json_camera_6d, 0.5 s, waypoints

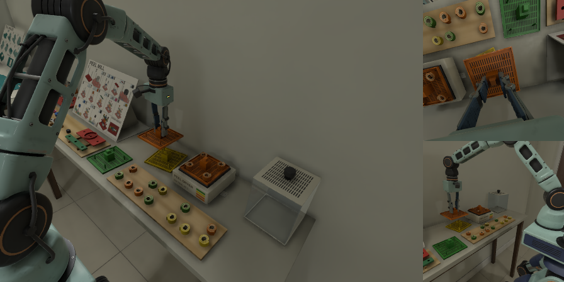R -203 -48 903, -8 83 55, -80 -38 46, 29. Base. Camera 1401, 8 -84 -54
{"arm": {"position": [-0.203, -0.048, 0.903], "rotation": [-0.592, 0.404, -0.697, -0.803, -0.378, 0.461], "gripper": 0.029}, "base": [0.000, 0.000, 0.000]}

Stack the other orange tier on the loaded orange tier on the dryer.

{"arm": {"position": [-0.046, -0.005, 0.793], "rotation": [-0.612, 0.387, -0.690, -0.787, -0.385, 0.482], "gripper": 0.021}, "base": [0.000, 0.000, 0.000]}
